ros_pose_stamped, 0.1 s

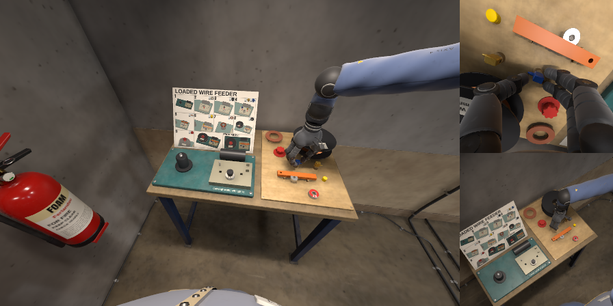R 702 -225 44, 0 0 -100, -34 94 0, 27, tips 0 -26 177, 15 24 178, -15 24 178. Camera 137 6 613, 70 11 -71, 15 -99 0
pose: {position: {x: 0.7016, y: -0.2253, z: 0.0436}, orientation: {x: 0.174, y: -0.985, z: -0.001, w: 0.001}}
gripper: {position: 0.0274}
thumb: {thumb_x: 0.0000, thumb_y: -0.0257, thumb_z: 0.1766}
index: {index_x: 0.0152, index_y: 0.0242, index_z: 0.1778}
middle: {middle_x: -0.0152, middle_y: 0.0243, middle_z: 0.1782}

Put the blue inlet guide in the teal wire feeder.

pose: {position: {x: 0.7016, y: -0.2254, z: 0.0437}, orientation: {x: 0.175, y: -0.985, z: -0.001, w: 0.000}}
gripper: {position: 0.0258}
thumb: {thumb_x: 0.0000, thumb_y: -0.0239, thumb_z: 0.1767}
index: {index_x: 0.0152, index_y: 0.0224, index_z: 0.1778}
middle: {middle_x: -0.0152, middle_y: 0.0223, middle_z: 0.1782}
